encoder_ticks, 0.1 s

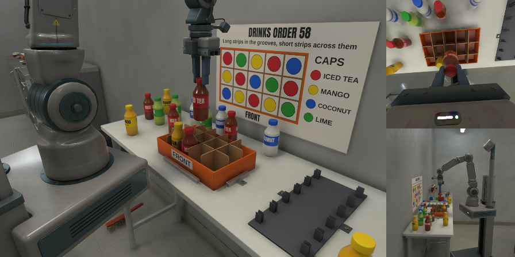R joints 9 4 -15 119 2 58 -6, 406 -147 281, 0 1 -100, -33 -94 -1, 28. Torso joints 533. Base. Camera -226 -519 434, 77 50 -39, 53 -85 -2
2149,2090,1877,3400,2065,2706,1985,28,533,0,0,2048

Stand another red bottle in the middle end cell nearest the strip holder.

2210,2114,1833,3381,2074,2704,1877,24,533,0,0,2048
